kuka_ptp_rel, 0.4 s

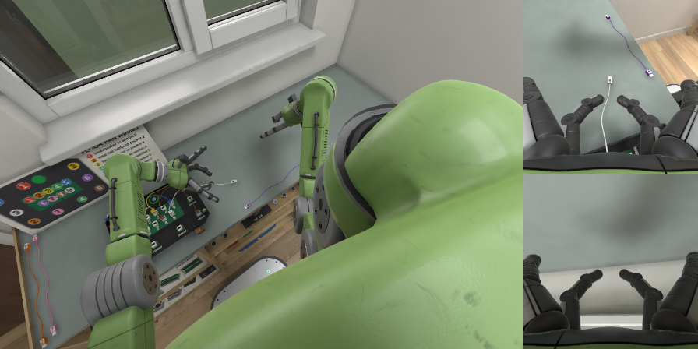R joints 39 -13 45 96 60 -127 -68, 472 -437 150, 49 -8 -87, 17 99 0, 126, tips 18 -98 131, 18 103 128, -18 21 146, -18 -21 147. L joints -15 -2 71 18 90 -111 29, 470 -113 97, -25 -76 -59, -94 34 -4, 126, tips 18 99 131, 18 -104 128, -18 -18 147, -18 18 147. Torso joints 646. Base. Camera 85 -41 735, 39 -29 -87, -60 -80 0

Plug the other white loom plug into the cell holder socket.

R: PTP_REL {A1 -0.08, A2 -0.02, A3 0.14, A4 -0.11, A5 -0.06, A6 -0.07, A7 0.55}
L: PTP_REL {A1 -3.29, A2 3.31, A3 -8.98, A4 -1.12, A5 0.91, A6 9.53, A7 -5.09}
L: SET_thumb({thumb_x 0.0, thumb_y 1.3, thumb_z 0.6})
